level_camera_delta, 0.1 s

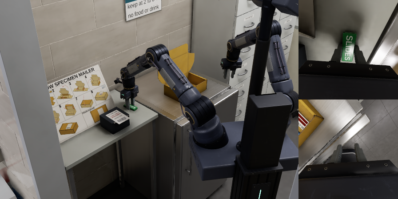R 449 979 1802, -2 98 20, 99 0 13, 34. L -136 1108 1695, 0 100 0, 61 0 79, 31. Base. Camera 1122, -1 53 85, 100 2 0

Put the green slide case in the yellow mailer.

R500500500500500500500 L500487500500500500496 B500500500
